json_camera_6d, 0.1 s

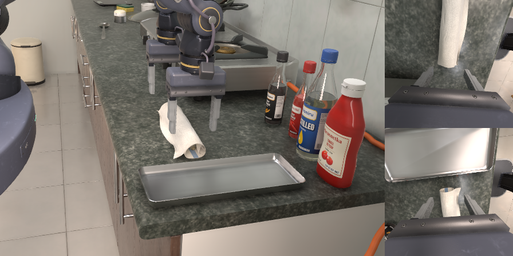R 1 -5 858, -6 91 41, -96 6 -27, 76. L -60 -103 1062, -6 91 42, -96 6 -27, 76. Base. Camera 425, 5 -91 -42
{"right": {"position": [0.001, -0.005, 0.858], "rotation": [0.268, 0.414, -0.870, -0.962, 0.063, -0.267], "gripper": 0.076}, "left": {"position": [-0.060, -0.103, 1.062], "rotation": [0.271, 0.418, -0.867, -0.961, 0.065, -0.269], "gripper": 0.076}, "base": [0.000, 0.000, 0.000]}

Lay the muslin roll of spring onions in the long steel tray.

{"right": {"position": [-0.001, 0.005, 0.862], "rotation": [0.267, 0.414, -0.871, -0.962, 0.061, -0.266], "gripper": 0.076}, "left": {"position": [-0.061, -0.093, 1.067], "rotation": [0.273, 0.418, -0.866, -0.960, 0.064, -0.271], "gripper": 0.076}, "base": [0.000, 0.000, 0.000]}
